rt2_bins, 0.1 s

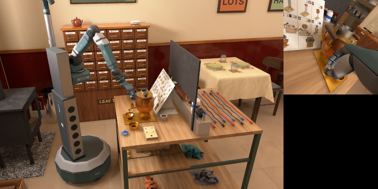R 293 -481 156, 21 3 -98, 13 -99 0, 12, tips 15 33 124, 21 60 125, 4 60 125. Base. Camera -712 -1845 974, 57 70 -43, 77 -64 -1

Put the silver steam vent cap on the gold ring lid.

0 124 117 141 128 128 124 255 128 128 128 128 128 128 128 128 128 128 128 128
